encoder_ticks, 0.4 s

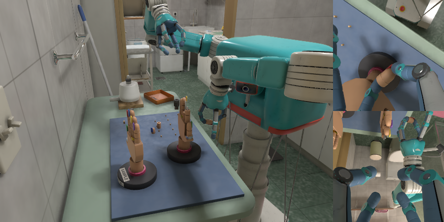R joints 91 55 -42 104 120 -75 -58, 400 -54 387, -1 71 -71, -71 50 50, 42, tips 0 -30 123, 25 0 123, 0 25 123, -25 0 123. L joints 96 51 -80 130 -84 66 -107, 318 69 143, 0 -26 -97, -90 41 -11, 20, tips 0 15 123, 84 0 118, 0 -19 124, -83 0 118. Torso joints 390. Base. Camera 767 699 526, -37 -83 -41, -91 41 -1
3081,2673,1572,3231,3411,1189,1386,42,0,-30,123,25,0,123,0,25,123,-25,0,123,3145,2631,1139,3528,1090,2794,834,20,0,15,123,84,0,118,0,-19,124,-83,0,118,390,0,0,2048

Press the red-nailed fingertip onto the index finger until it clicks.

3080,2673,1571,3231,3410,1190,1386,42,0,-28,123,28,0,123,0,27,124,-28,0,124,3166,2648,1166,3516,1132,2758,1006,5,0,10,121,84,0,118,0,-8,120,-83,0,118,391,0,0,2048
